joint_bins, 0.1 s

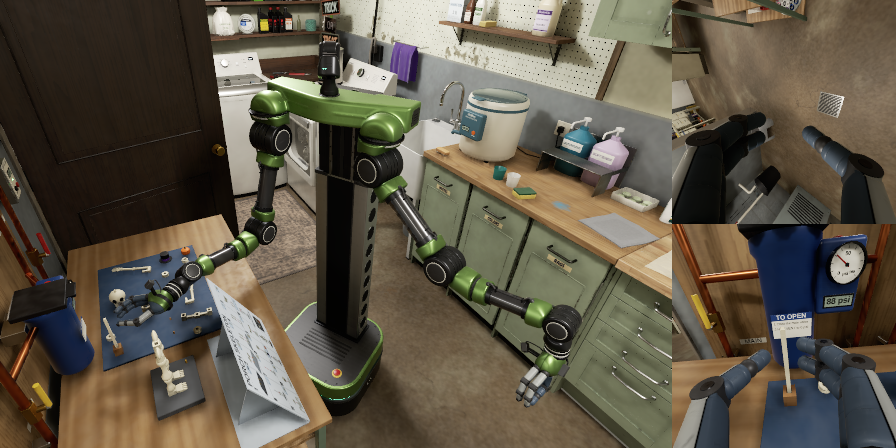R joints 4 9 88 46 -20 50, 750 -301 152, 85 -50 -15, -50 -86 0, 28, tips 0 -23 145, 12 22 146, -12 22 146. L joints 76 45 55 0 -90 -103, 329 834 107, 60 -17 -78, -65 46 -60, 40, tips 0 29 146, 12 -28 147, -12 -28 147. Torso joints 579. Base. Camera 1127 684 1069, -72 -42 -55, -52 85 2

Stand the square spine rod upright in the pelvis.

129 131 123 133 128 123 57 128 128 128 128 128 128 128 128 128 128 128 128 128 128 128 81 128 128 128 128 128 128 128 128 128 128 128 128 128
